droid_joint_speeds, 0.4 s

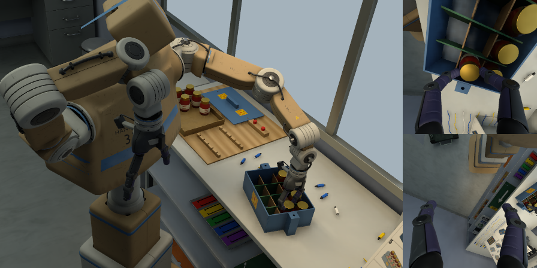R joints 153 31 -104 118 -83 56 84, 266 -222 510, 0 0 -100, 0 100 0, 126, tips 0 -74 146, 0 74 147. L joints 82 23 -116 52 -62 11 14, 473 320 96, -1 0 -100, 35 94 -1, 34, tips 0 25 146, 0 -25 146. Torso joints 650. Base. Camera 741 -852 1222, -39 71 -59, 85 53 7

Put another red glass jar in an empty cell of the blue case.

[0.00, 0.00, 0.00, 0.00, 0.00, 0.00, 0.00, 0.00, 0.000, 0.000, 0.000, 0.000, 0.000, 0.000, -0.05, -0.05, -0.02, -0.09, 0.03, 0.01, -0.02, 0.85, 0.000, 0.000, 0.000, 0.000, 0.000, 0.000, 0.000, 0.000, 0.000, 0.000]
